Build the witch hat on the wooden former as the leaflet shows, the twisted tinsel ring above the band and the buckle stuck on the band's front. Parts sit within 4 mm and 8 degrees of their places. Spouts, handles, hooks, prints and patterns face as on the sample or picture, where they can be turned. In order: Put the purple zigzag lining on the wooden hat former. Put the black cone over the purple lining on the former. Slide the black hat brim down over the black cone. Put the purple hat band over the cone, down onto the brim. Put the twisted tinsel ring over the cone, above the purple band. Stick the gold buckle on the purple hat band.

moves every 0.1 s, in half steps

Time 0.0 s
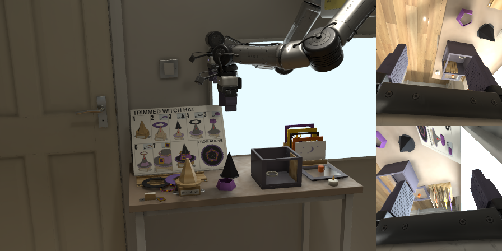C513 R530557722500600500487500599094e607538732 L535566613500600500488500599094e600515565

hold
R488490493501500503500 L515498502500504500500
R472476480500500507500 L538494503499512497500
R456460465497500512500 L565490505497520493500
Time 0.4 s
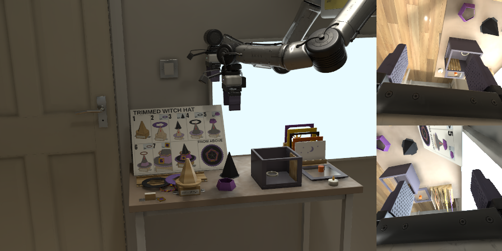C513 R527553719497600500487500599094e604537731 L540565613501600500493501600094e602515563

R446452459498500515500 L586486506497528493500
R439446455498500518500 L600484510498532492500
R437446454498500518500 L603484508496532491500
R437444454497500517500 L604484511496532491500
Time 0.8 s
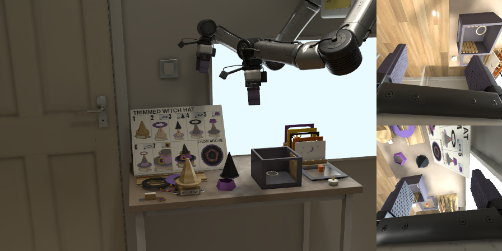C513 R514542709484599498487500599094e595532725 L561561615506600496516503599094e610517555

R438444456497500517500 L602484510496532491500
R439444455498500518500 L604484511498532492500e527498472
R437444454498500518500 L603484508498532492500e520492472
R437444454498500518500 L603482508496532491500e507482474
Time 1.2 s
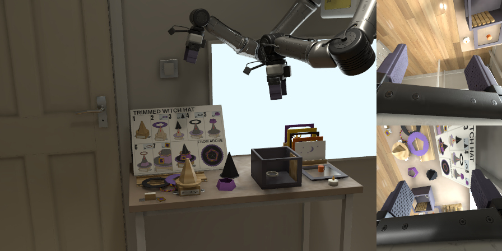C513 R500530699472596497488500599094e585525719 L583558617510599492539503592094e616516549

R437444454498500518500 L602482510496532491500e492472476
R439446455498500518500 L602482510496532491500e487472480
R439446455498500518500 L603484508496532491500e483476489
R439444455497500517500 L602484510497532489500e476476497
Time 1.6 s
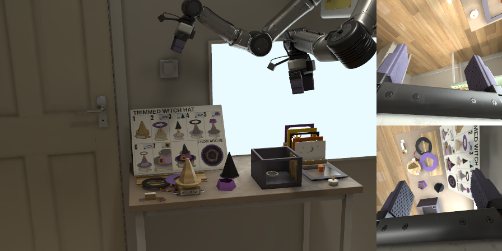C513 R487519690461592495488500599094e576516712 L605554619514598487560503580094e614511545

R439444457497500517500 L600484510497532489500e464474506
R446448459497500517500 L586484509498528492500e458474514
R455458467499500513500 L567488506499520494500e462480516
R472474478499500509500 L540494504498512496500e474490515
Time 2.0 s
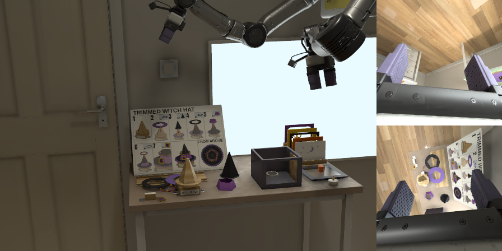C513 R476509682451587494488500599094e569506707 L621551621516597483573500568094e606506547

L518498502499506497500e489496507
hold
hold
hold
B503500500
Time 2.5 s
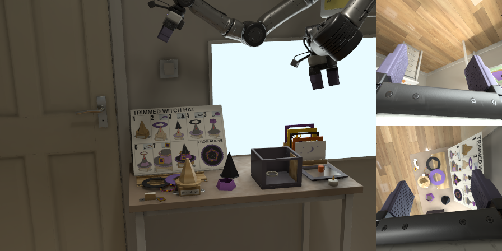C513 R476508681450587494488500599094e568505706 L622551621516597482574500567094e605506548

B509500500
B518500500
B528500500
B538500500
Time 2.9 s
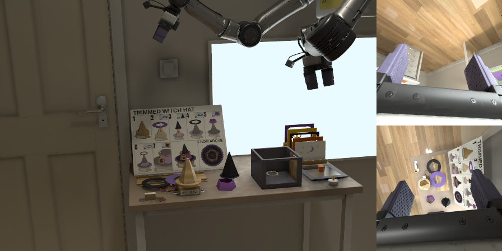C513 R469508680451587494488500599094e561505705 L616551620516597482574500567094e598506547

B546500500
B553501500
B558501501
B563500501
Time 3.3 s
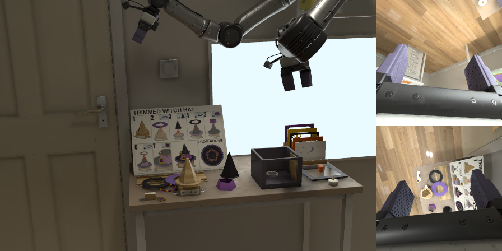C513 R448508677450587494488500599094e540505702 L594551617516597482574500567094e577506544

B567500500
B570500500
B572500500
B571500501
